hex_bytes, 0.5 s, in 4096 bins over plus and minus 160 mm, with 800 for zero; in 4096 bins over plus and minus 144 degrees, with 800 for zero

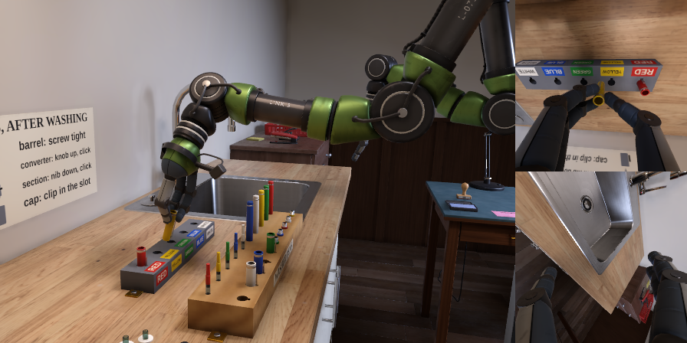R 259 164 1352, -56 70 44, -54 -72 44, 126, tips 0 -75 146, 12 74 147, -12 74 147. L -160 254 823, -22 97 14, -36 5 -93, 5, tips 0 12 145, 12 -11 147, -12 -9 146. Base. Camera 365, 0 20 98, 100 -2 0

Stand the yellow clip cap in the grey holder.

8007FE7FB8008008000008008008008008008008008008007FE81580C800800800FFF80080080080080C801800800800800800800
